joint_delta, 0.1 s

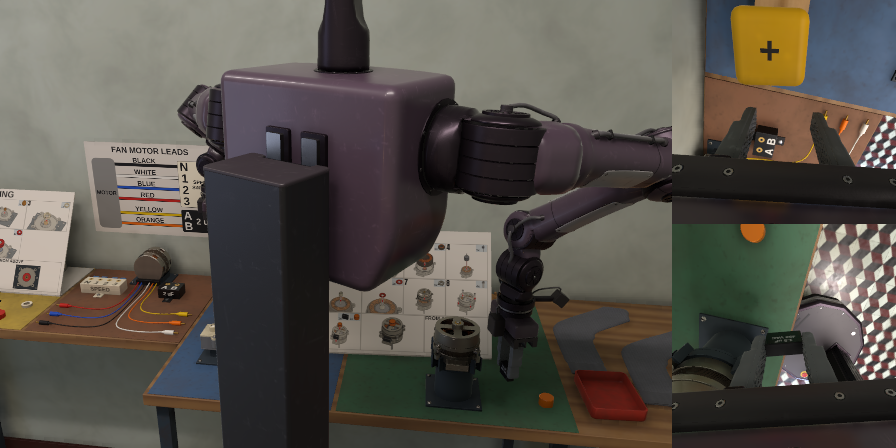R joints 84 34 -125 102 -52 -13 18, 395 -156 929, 1 0 -100, -68 -73 -1, 35. L joints 79 61 -124 33 -58 32 19, 420 682 989, 0 -1 -100, -80 -59 0, 54. Torso joints 922. Base. Camera -643 -502 1606, 75 56 -35, 60 -80 0

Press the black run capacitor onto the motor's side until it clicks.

R542483487559482505398465 L498499500499502501501500 T501 B500500500
